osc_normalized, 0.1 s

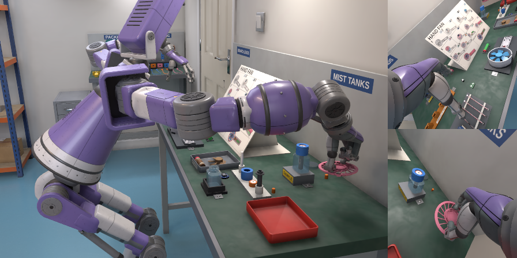R 567 -515 106, 0 -1 -100, 90 45 0, 21, tips 16 21 107, 17 71 108, 6 44 65, -10 41 57. L 339 401 187, 0 0 -100, -82 57 0, 96, tips 15 12 123, 21 -106 124, 4 -106 125, -13 -107 122. Base. Camera 29 -1231 480, 21 93 -31, 97 -23 -1

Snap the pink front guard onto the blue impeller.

[-0.065, 0.132, 0.072, -0.005, -0.002, -0.076, 0.87, 0.000, 0.000, 0.000, 0.000, 0.000, 0.000, 0.000, 0.000, 0.000, 0.000, 0.000, 0.000, 0.000, 0.000, 0.000, 0.000, 0.000, 0.000, -1.00, 0.000, 0.000, 0.000, 0.000, 0.000, 0.000, 0.000, 0.000, 0.000, 0.000, 0.000, 0.000, 0.000, 0.000, 0.000]
